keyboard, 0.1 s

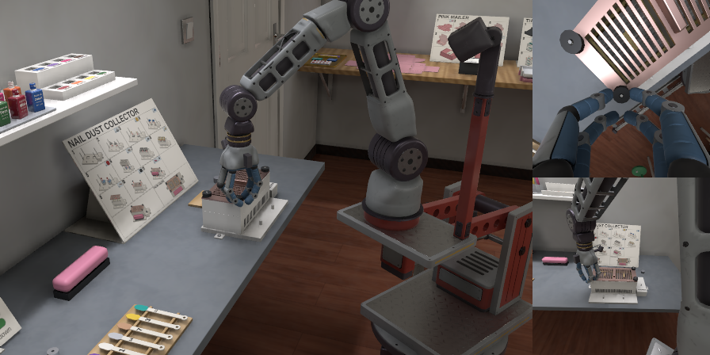R -66 633 1305, 1 100 0, 86 -1 51, 20, tips 18 -18 147, 18 19 147, -18 11 144, -18 -11 145. Base. Camera 1530, 0 40 92, 100 0 0

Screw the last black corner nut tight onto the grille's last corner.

> d2 r1 w1 q7 thumb 0 -1 -1 index 0 1 -1
